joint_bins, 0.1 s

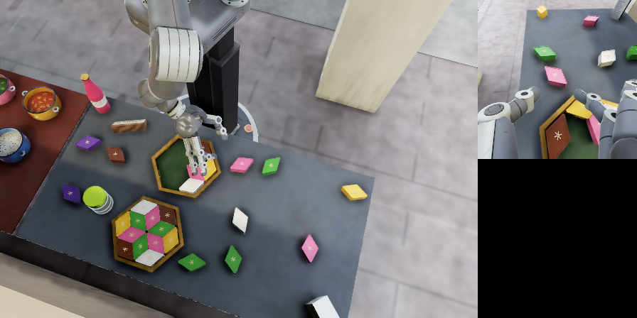R joints -51 72 -17 138 -23 -95 103, 229 307 909, -14 74 -66, 98 18 -1, 60, tips 0 -42 176, 30 118 163, 0 41 178, -30 118 163. Torso joints 970. Camera 628 681 2034, -33 -23 -92, -60 80 2

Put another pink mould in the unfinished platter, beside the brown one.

121 127 126 119 118 132 132 101 128 128 128 128 128 128 128 128 128 128 128 128 128
